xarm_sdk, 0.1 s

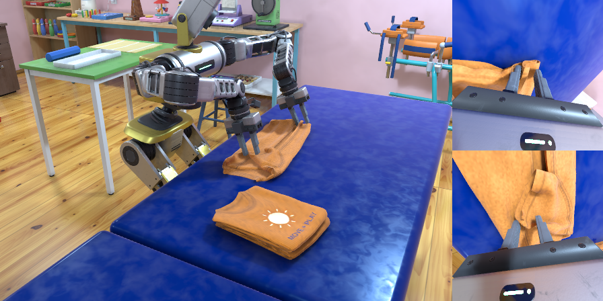R 349 -98 33, 30 2 -95, 95 6 31, 33. L 389 243 27, 44 3 -90, 89 13 43, 28. Base. Camera 924 -1173 615, -48 77 -43, 85 52 -1
right.set_servo_cartesian([349.4, -97.9, 32.8, 162.2, 0.0, 93.5])
right.set_gripper_position(255)
left.set_servo_cartesian([388.7, 243.1, 26.8, 154.2, 1.9, 97.3])
left.set_gripper_position(214)
base.move(0.0, 0.0, 0.0)

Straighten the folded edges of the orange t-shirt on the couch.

right.set_servo_cartesian([348.5, -97.8, 33.8, 162.2, 0.0, 93.5])
left.set_servo_cartesian([387.8, 243.2, 27.8, 154.7, 1.8, 97.3])
